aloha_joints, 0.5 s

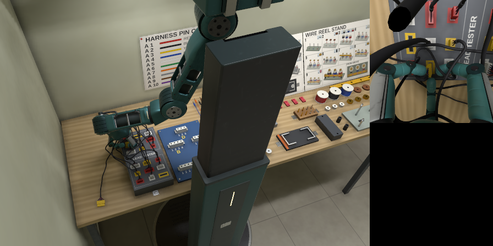R joints -75 15 65 -41 -100 -77, 236 278 837, -1 -19 -98, -86 51 -9, 21, tips 0 -19 136, 16 9 136, -16 9 136. Torso joints 828. Base. Camera -630 386 1924, 61 -26 -75, -38 -93 2
[-1.303, 0.256, 1.126, -0.717, -1.749, -1.353, 0.14, 0.000, -0.019, 0.136, 0.016, 0.009, 0.136, -0.016, 0.009, 0.136, 0.828, 0.000, 0.000, 0.000]

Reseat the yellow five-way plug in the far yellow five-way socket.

[-1.283, 0.196, 1.237, -0.686, -1.722, -1.363, 0.14, 0.000, -0.018, 0.136, 0.017, 0.009, 0.137, -0.016, 0.009, 0.137, 0.828, 0.000, 0.000, 0.000]
